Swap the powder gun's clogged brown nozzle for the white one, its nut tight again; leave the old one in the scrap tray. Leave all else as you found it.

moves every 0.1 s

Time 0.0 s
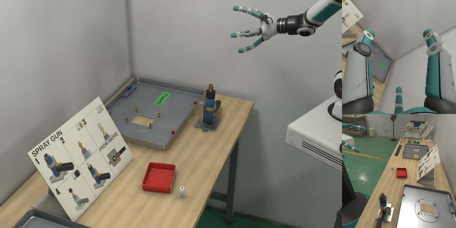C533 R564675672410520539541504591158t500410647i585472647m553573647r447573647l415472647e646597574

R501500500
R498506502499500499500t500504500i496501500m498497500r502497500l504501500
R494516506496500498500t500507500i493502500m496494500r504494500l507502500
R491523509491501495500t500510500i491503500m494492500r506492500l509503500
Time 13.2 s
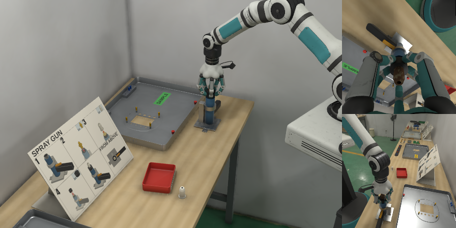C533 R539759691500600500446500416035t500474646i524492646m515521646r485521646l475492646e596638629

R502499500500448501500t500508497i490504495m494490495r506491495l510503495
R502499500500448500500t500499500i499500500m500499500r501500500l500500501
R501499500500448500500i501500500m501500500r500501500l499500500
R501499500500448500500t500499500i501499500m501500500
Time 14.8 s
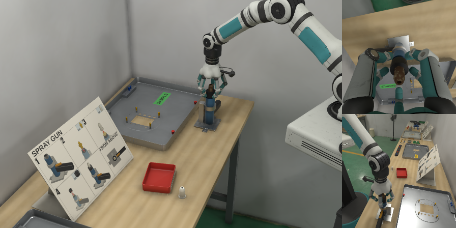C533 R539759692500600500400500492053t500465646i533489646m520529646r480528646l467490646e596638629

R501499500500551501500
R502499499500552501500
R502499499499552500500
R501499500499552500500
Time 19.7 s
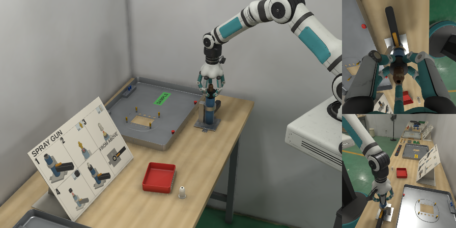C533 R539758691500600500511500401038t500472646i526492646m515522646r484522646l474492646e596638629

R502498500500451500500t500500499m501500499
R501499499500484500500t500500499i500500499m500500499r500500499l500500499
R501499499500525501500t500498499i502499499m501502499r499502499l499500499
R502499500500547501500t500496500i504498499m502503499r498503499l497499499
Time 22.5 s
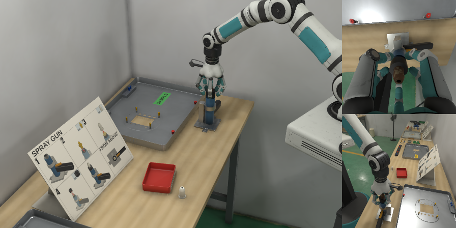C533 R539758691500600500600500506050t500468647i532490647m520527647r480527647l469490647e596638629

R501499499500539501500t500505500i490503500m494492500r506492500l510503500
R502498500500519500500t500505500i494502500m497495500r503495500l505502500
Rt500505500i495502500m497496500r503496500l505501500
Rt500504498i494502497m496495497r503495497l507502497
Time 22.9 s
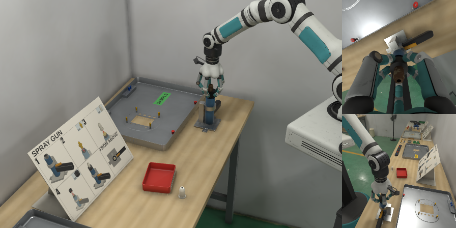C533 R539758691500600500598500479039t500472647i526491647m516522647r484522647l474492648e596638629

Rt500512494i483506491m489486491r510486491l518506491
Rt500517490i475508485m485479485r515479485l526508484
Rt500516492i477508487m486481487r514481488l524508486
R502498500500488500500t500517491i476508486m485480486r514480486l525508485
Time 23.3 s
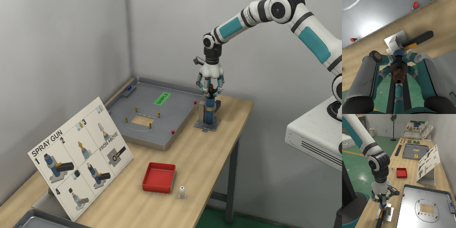C533 R539758691500600500598500482035t500474646i525492646m515520646r485521646l475492646e596638629

R502498500500467500500t500512494i482506490m489485491r511485491l520507490
R502498500500453500500i481506490r511484490l520507489
R502498500500449500500t500515493i478507488m487482489r513482489l523508487
R502498499500448500500t500519490i474509484m484479485r515478485l527510483
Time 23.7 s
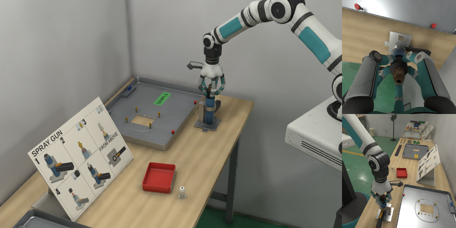C533 R539758691500600500587500550035t500474646i525492646m515521646r485521646l475492646e596638629

R502498499500448500500i473509483m483478484r516477484l528510482
R502498499500448500500
R502498499500448500500
R502498499500448500500
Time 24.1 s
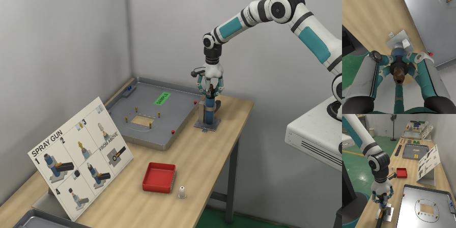C533 R539758691500600500525500597035t500474646i525492646m515521646r485521646l476492646e596638629

R502498499500448500500
R502498499500448500500
R502498499500448500500t500519490i472508483m483477483r516477483l528511482
R502498499500448500500
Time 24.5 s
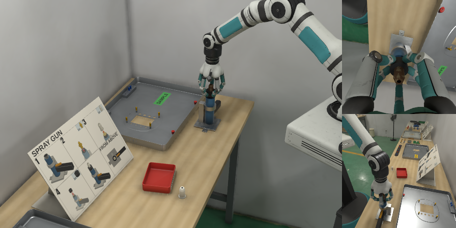C533 R539758691500600500448500586035t500474645i524492646m515521646r485521646l476492646e596638629

R502498499500448500500
R502498500500448500500
R502498500500448500500
R502498499500448500500
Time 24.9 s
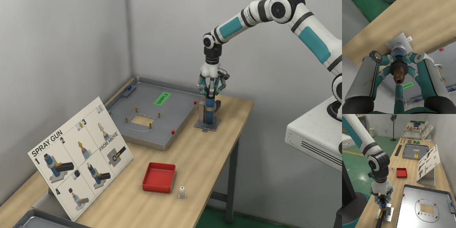C533 R539758691500600500403500523035t500474645i524492646m515521646r485521646l476492646e596638629

R502498499500448500500
R502498499500448500500
R502498500501448500500
R502498500501448500500
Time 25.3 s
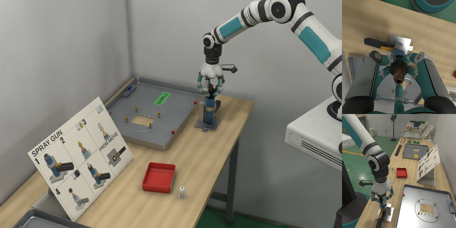C533 R539758691500600500416500446035t500474645i524492646m515521646r485521646l475492646e596638629

R502498500500448500500
R502498500500449500500
R502498500500449500500
R502498500500448500500
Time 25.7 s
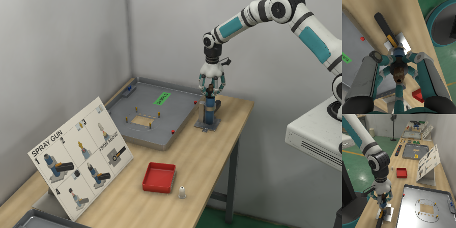C533 R539758691500600500479500402035t500474645i524492646m515521646r485521646l475492646e596638629

R502499499501448500500r515476483l528511482
R502499499501448500500
R502498500500454500500
R502496500500474500500
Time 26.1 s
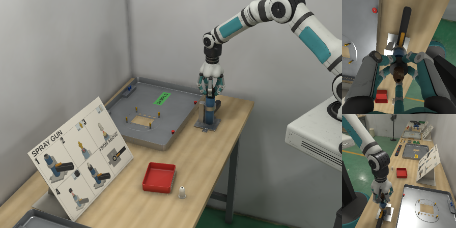C533 R539758691500600500547500412035t500474645i524492646m515521646r485521646l475492646e596638629

R502495500
Rt500515492i478507487m486481487r512480487l524510486
R501498500t500513494i481506490m488484490r510482490l520509489
hold
Rl521509488
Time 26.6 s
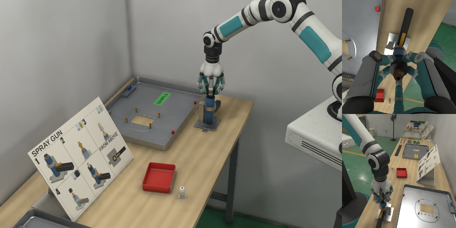C533 R539757691500600500549500413035t500474646i524492646m515521646r485521646l475492646e597637629

hold
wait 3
R501488499
R501476499
R501469500
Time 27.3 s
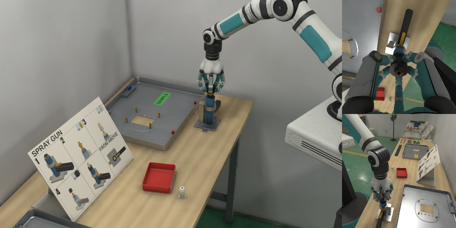C533 R539753691500600500549500413035t500474646i524492646m515521646r485521646l475492646e598634627

R502470499
R500472497
R498476492499498500500
R495486481499496500500
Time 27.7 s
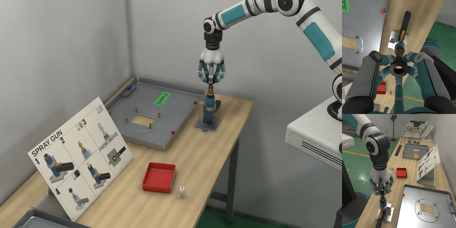C533 R538740690500600500550500414035t500474646i524492646m515521646r485521646l475492646e600629624

R491497470500495500500
R489513463500494500500
R488526461500493500500t500513494i482506491m488485491r511483490
R489535464500493500500
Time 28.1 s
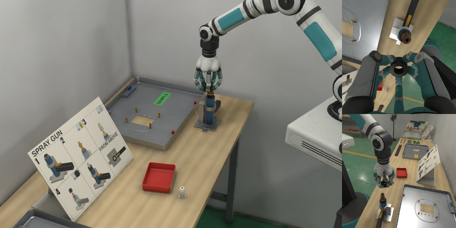C533 R533745675500600500558500418035t500474646i524492646m515521646r485521646l475492646e597626618

R490540468500494500500
R492543472500494500500i480506489m487484489r512482488
R493544475499495501500t500514493i479507489m486483489r512481488l523510487
R493545477499495501500t500516491i476508486m485480486r514479485l525510484
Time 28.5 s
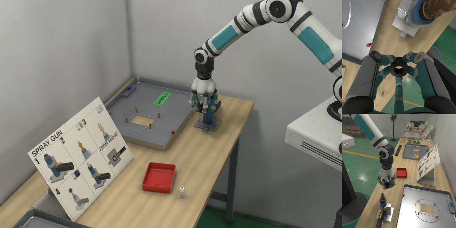C533 R528764662500600500565500424035t500474646i525492646m515521646r485521646l475492646e589633617

R494546478500496501500t500518490i474508484m483478484r515477484l528511482
R495547481501496501500
R496547484500496500500t500519490i473509483m482477483r516476483l528511481
R497542488i472509483r516475482l529512481
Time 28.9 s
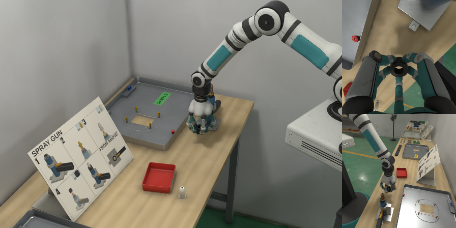C533 R525786653501600500570499428035t500474645i524492646m515521646r485521646l476492646e581645617

R499534492500499501500
R500524497
R502516499t500515493i478507488m486482488r512480488l523509487
R502507500t500505498i492502497m495493497r505493497l508503497
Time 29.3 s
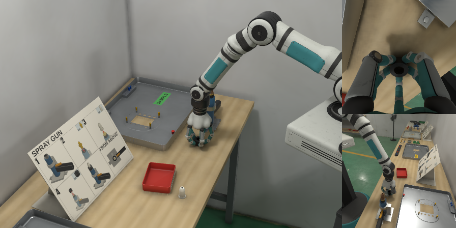C533 R525798651500600500571500429035t500474645i524492646m515521646r485521646l476492646e577654618

Rt500499500i500500501m500500501r500500501l500500501
Ri501500500m500501500r500501500l499500500
Rt500500499m500501499r500500499
Rt500500499i500500499m500500499r500500499l500500499
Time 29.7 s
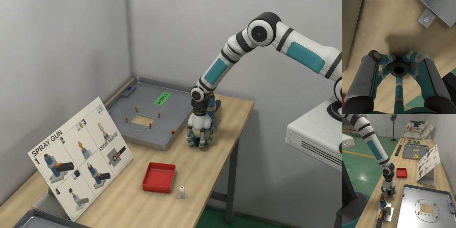C533 R525798651500600500571500429039t500472646i526492647m516523646r484523646l473492647e577654618

Rt500497499i502499499m501502499r498502499l498499499
Rt500496500i503499499m502503499l497499499
Ri503499500m502503500r498502500
Rt500499501i503499501m502502501l497499501
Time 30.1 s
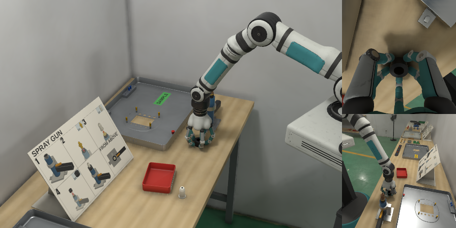C533 R525798651500600500570500429045t500469645i529491646m518525645r483525645l471491646e577654618

Rt500499501r499502501l498499501
Rt500499501m501501501r499501501
Rr499501501
Ri501500500
Rt500499500l499500500
R501497500t500498500i502499500m501501500r499501500l498499500
R501488500t500497500i502499500m501502500r498502500l497499500
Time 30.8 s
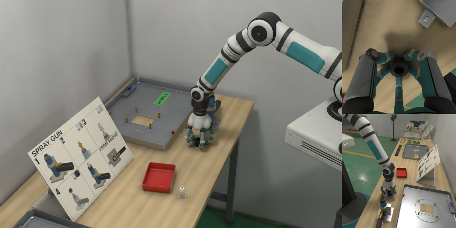C533 R525797651500600500570500429050t500466646i532490647m519527647r481527647l468490647e577654618

R502477500i502499500l498499500
R504467502m501501500
R506460505500501500500t500501500i498501500m499498500r502498500l502501500
R508456509500503500500t500504500i495501500m497495500r503496500l505502500
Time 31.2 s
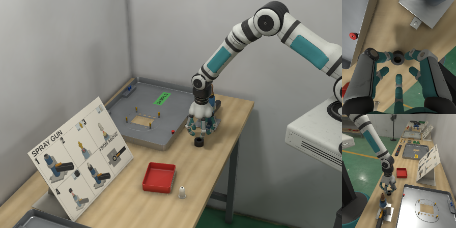C533 R526782653499600500570501428052t500465646i532490647m520527647r480527647l468490647e581644617

R511454513500503500500r503496500
R513453517500504500500t500504500i496501500m497496500r503496500l505501500
R514454519500505499500t500500501i499501499m499499499r501499499l501500499
R513456522499505499500t500505498i492503497m495493497r505493497l508502497
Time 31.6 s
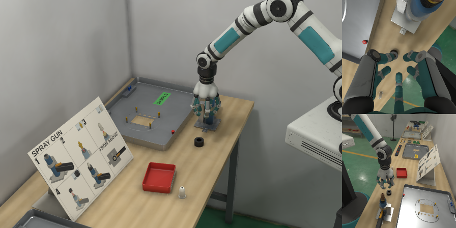C533 R531762661500600500565500424042t500469647i528491646m517523646r483523646l473491646e590631615

R513458525499505500500t500501500i499501500m500499500r501499500l501500500
R513460529500506500500t500502500i499500500m499499500r501499500l501501500
R514464533500506499500t500506498i494502497m496494497r504494497l506502497
R513471537500507499500t500501501i501499501m501502501r499501501l499500501
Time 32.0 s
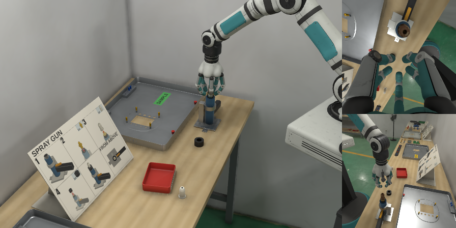C533 R537746674500600500557500418031t500474645i522493644m513518644r487519645l477493644e598625617

R510479540500507500500
R507494538500506500500
R504506533500505500500t500499500l498499501
R503515521i501500500r499501500
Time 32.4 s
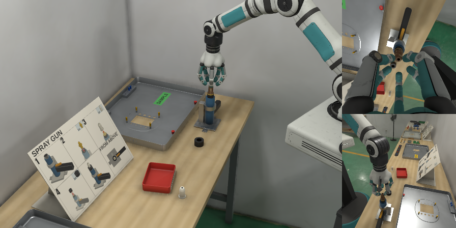C533 R539745690500600499550499413039t500472647i526491646m516522647r484522647l474492647e599630624

R502519510501501500500t500503500i499501500m499498500r501498500l502501500
R501519503t500506500i495502500m497495500r503495500l505502500
R501516500t500509500i492503500m495493500r505493500l508503500
R501510499t500506500i490503500m495494500r503496500l507502500
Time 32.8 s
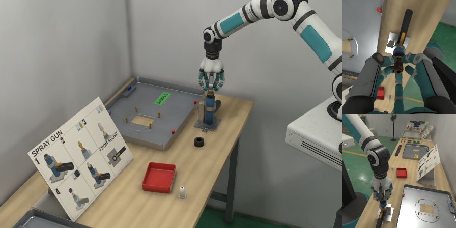C533 R539753691500600500550500413027t500479647i521493647m513518647r487517647l479493647e597635628

Rt500505500i495502500m496495500r504495500l505502500
Ri497501500r502497500
Rt500507497i493502496m495493496r506492496l509503496
Rt500512494i485505491m490487491r510487491l516505491
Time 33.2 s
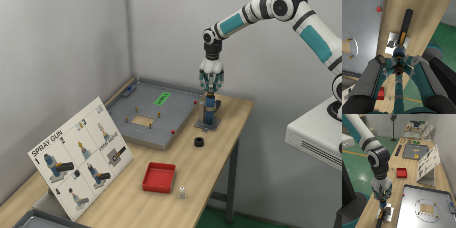C533 R539753691500600500550500413017t500483646i516495646m510514647r490513646l484495646e597635628

Rt500512493i484505490m489486489r510486489l517505489
Rm490487490r509487490l516505490
Rm491487491r509488491l515504491
Rt500512493i484506490m490486490r510487491l517504490
Rt500513493i483506489m490485489r510486490l518505489
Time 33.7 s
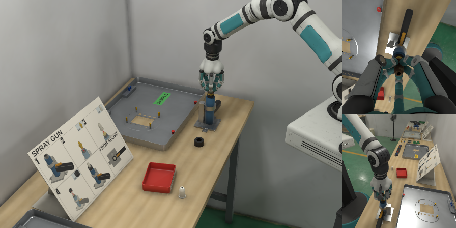C533 R539753691500600500550500413016t500484646i515495645m509513646r491513645l484495646e597635628

R501497500t500513492r511485489
R501489500
R502480500
R502476499i482507489m489484488l519505488
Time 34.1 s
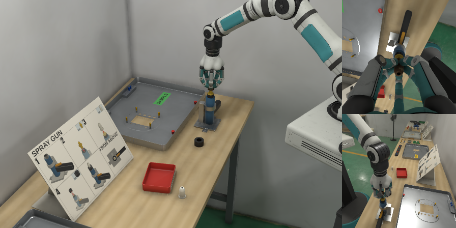C533 R539748691500600500550500413015t500484646i515495645m509513646r491513645l484496646e598633627

R500476497
R494480488500498500500t500514492i481507488m488483487r511484488l520505487
R489486478500495500500
R483495467500493501500
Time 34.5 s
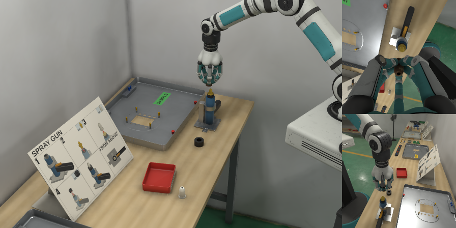C533 R535740684500600500554501416015t500484646i515495645m509513646r491513645l484496646e599628622

R478503459501492501500
R477509456501491502500
R477513456501491502500
R478515457501491502500
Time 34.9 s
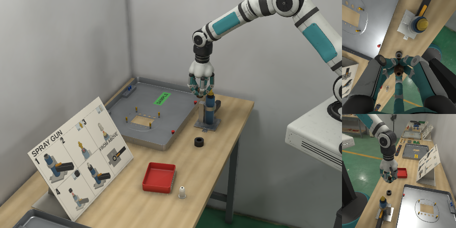C533 R524745665497600502565503424015t500484646i515495645m509513646r490513645l485496646e595626614

R478516457501491502500
R478517457501491503500
R479518457501491503500
R479518458501491503500
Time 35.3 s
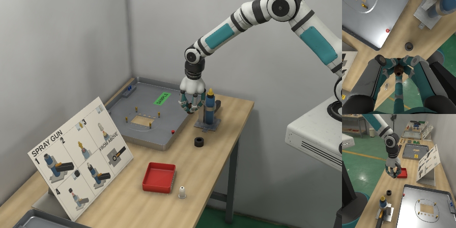C533 R513754646494600504575507434015t500484646i515495645m509513646r490513645l485496646e589627607

R479518459501491503500
R478519459501491503500
R479519458501491502500i482508489m489483488l520504488
R479519459500491502500
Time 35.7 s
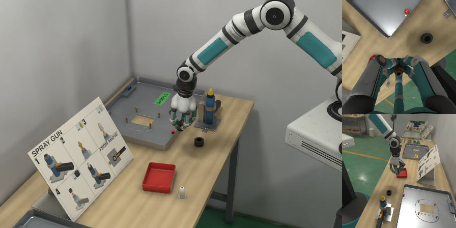C533 R503762628490599504583511445015t500484646i515495645m509513646r490513645l485495646e581631599

R478519459500491503500
R479520459500491503500
R479521459500491503500
R479520459501492503500i482507488r512485489
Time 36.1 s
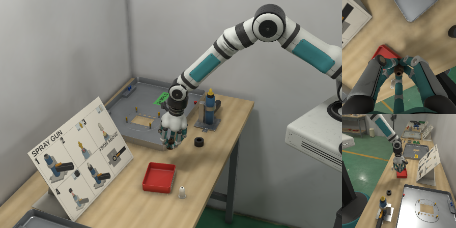C533 R494771612487599503589513456015t500484646i515495646m509513646r490512645l485495646e574638592

R479520459501492503500
R479519460500492503500
R480519462499493503500
R485515470499495502500
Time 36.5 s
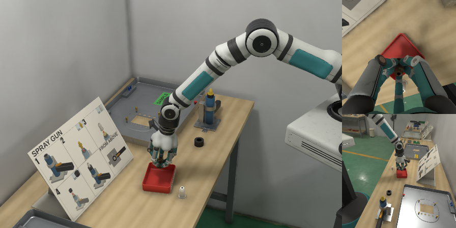C533 R483781592483598502593517467015t500484646i515495645m509513646r490513645l485495646e567647584

R490510479500496501500
R495504489
hold
hold
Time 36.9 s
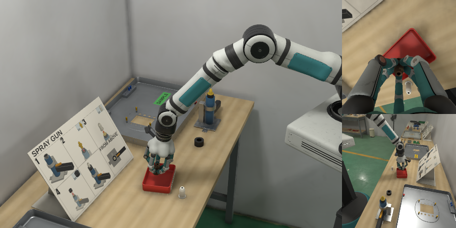C533 R481783588482598502594517470015t500484646i515495645m509513646r490513645l485495646e565651581

hold
hold
R500507500
R499515500
